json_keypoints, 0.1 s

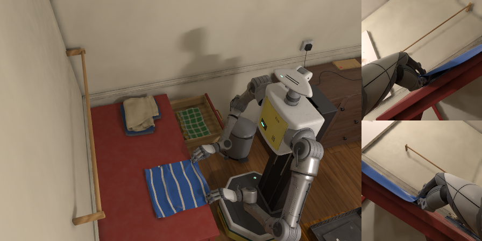R 489 -139 820, 83 12 -54, 54 8 84, 0, tips 19 50 131, 26 58 135, 7 57 134, -11 52 132. L 488 131 819, 85 -12 -51, -51 8 -86, 0, tips 19 -51 131, 28 -59 135, 5 -57 134, -11 -54 132. Base. Camera 876 829 2328, -20 -65 -74, -96 29 0
{"right": {"points": [388.9, -153.5, 885.0, 483.2, -139.5, 811.4, 493.9, -137.9, 828.2], "thumb": [18.6, 49.7, 131.5], "index": [25.8, 58.1, 135.5], "middle": [7.3, 56.8, 134.4], "ring": [-11.2, 52.2, 131.7]}, "left": {"points": [386.1, 145.3, 880.5, 483.3, 132.2, 810.5, 493.4, 130.6, 827.7], "thumb": [19.0, -51.5, 131.0], "index": [27.9, -59.1, 135.2], "middle": [5.5, -56.6, 133.6], "ring": [-11.4, -54.1, 131.6]}, "base": [0.0, 0.0, 0.000]}

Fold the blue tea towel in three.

{"right": {"points": [395.5, -151.9, 905.3, 486.3, -139.1, 827.2, 497.8, -137.5, 843.5], "thumb": [21.6, 78.5, 115.5], "index": [20.2, 36.4, 124.9], "middle": [6.0, 46.7, 129.3], "ring": [-11.2, 52.1, 131.6]}, "left": {"points": [395.4, 145.3, 903.8, 487.2, 132.4, 826.8, 498.7, 130.8, 843.6], "thumb": [21.7, -78.0, 115.1], "index": [20.8, -38.4, 124.9], "middle": [5.7, -49.7, 130.0], "ring": [-11.4, -54.5, 131.7]}, "base": [0.0, 0.1, 0.000]}
